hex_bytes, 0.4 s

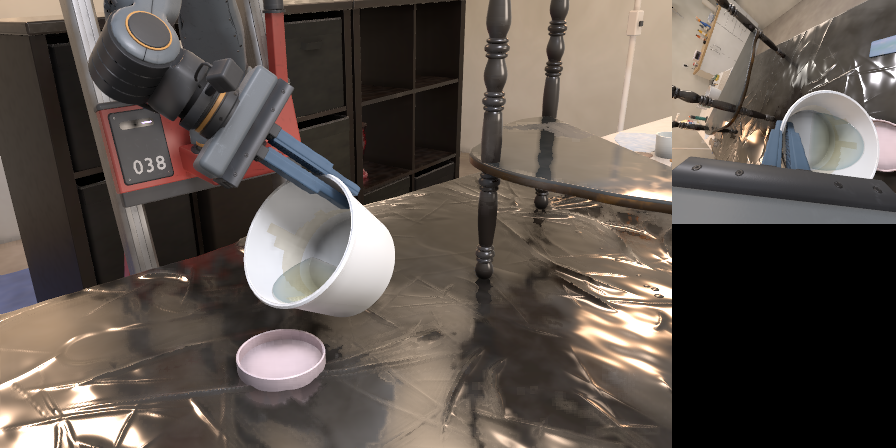R 1 230 676, 77 62 15, -49 72 -49, 7. Camera 412, -1 37 93, 100 4 0

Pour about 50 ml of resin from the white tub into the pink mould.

8047F280B8047E5821F7A
